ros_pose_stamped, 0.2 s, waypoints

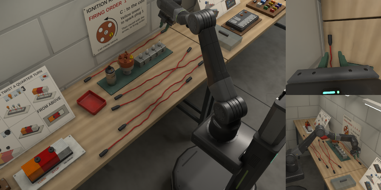R 738 -264 74, 29 2 -96, -95 -7 -29, 31. Base. Camera -219 813 1118, 47 -43 -77, -70 -72 -3
pose: {position: {x: 0.7377, y: -0.2643, z: 0.0740}, orientation: {x: -0.723, y: 0.675, z: -0.102, w: 0.106}}
gripper: {position: 0.0313}
base: {forward: 0.0000, left: 0.0000, turn_left: 0.000}

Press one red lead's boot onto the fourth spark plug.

pose: {position: {x: 0.7575, y: -0.2892, z: 0.0625}, orientation: {x: -0.704, y: 0.693, z: -0.108, w: 0.112}}
base: {forward: -0.0001, left: -0.0002, turn_left: 0.000}
